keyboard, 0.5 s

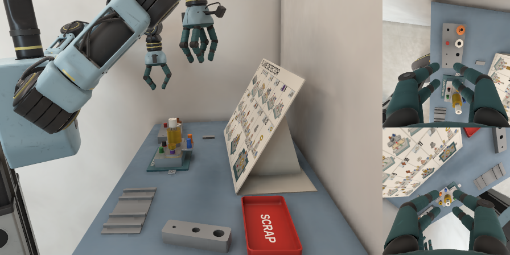R 20 80 881, 1 100 -1, -67 0 -75, 24, tips 19 -20 131, 19 20 131, -19 20 131, -19 -20 131. L -145 205 1197, 0 100 0, 100 0 2, 24, tips 19 20 131, 19 -20 131, -19 -20 131, -19 20 131. Base. Camera 423, -2 31 95, 100 8 0

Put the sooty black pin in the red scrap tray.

R> a26 f19 w19 q36 z2 L> a5 f62 w29 q20 z2
